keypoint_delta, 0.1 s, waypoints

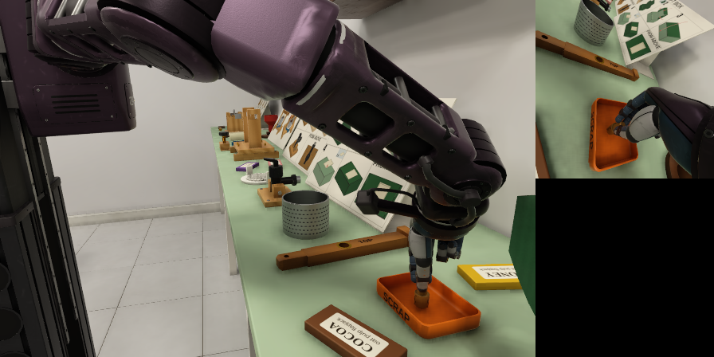R 193 248 393, 0 100 0, 36 0 93, 5, tips 12 29 105, 19 45 105, 5 48 106, -8 35 49, -18 34 45. Base. Camera 296, -1 26 97, 100 4 0

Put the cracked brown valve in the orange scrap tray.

R500485500496500486504500514t500488500i500513500m500512500r500500502l500500501 B500500500
